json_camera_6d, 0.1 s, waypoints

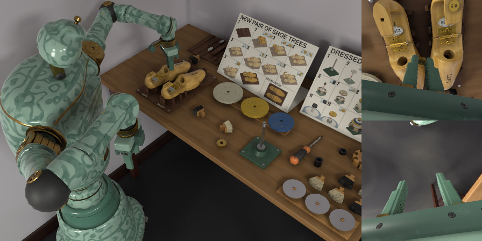R -146 113 1121, 5 70 71, 20 -70 68, 53. L -47 -243 1657, 6 71 70, -38 -64 67, 14. Base. Camera 1982, -6 -71 -71
{"right": {"position": [-0.146, 0.113, 1.121], "rotation": [-0.979, -0.108, 0.175, 0.200, -0.701, 0.685], "gripper": 0.053}, "left": {"position": [-0.047, -0.243, 1.657], "rotation": [-0.924, 0.304, -0.230, -0.377, -0.635, 0.674], "gripper": 0.014}, "base": [0.000, 0.000, 0.000]}

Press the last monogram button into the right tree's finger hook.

{"right": {"position": [-0.146, 0.112, 1.121], "rotation": [-0.977, -0.114, 0.183, 0.210, -0.700, 0.683], "gripper": 0.053}, "left": {"position": [-0.054, -0.207, 1.618], "rotation": [-0.809, 0.443, -0.387, -0.586, -0.544, 0.601], "gripper": 0.006}, "base": [0.000, 0.000, 0.000]}
